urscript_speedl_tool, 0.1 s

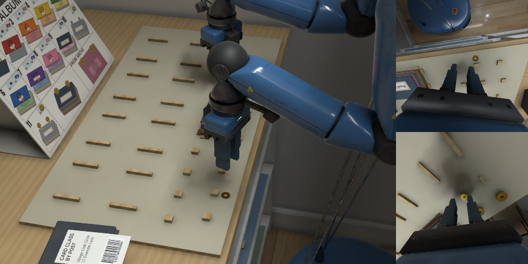R 37 866 1378, 0 100 0, 73 0 68, 26. L 39 844 1010, 0 100 1, -54 1 -84, 26. Base. Camera 918, -1 61 79, 100 2 0

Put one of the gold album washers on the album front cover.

speedl(in_tool([0.000, 0.000, 0.000, 0.00, 0.00, 0.00]), a=5) # right
rq_move(184) # right
speedl(in_tool([0.051, 0.100, 0.073, 0.01, 0.00, -0.67]), a=5) # left
rq_move(185) # left
set_base([0.000, 0.000, 0.00])
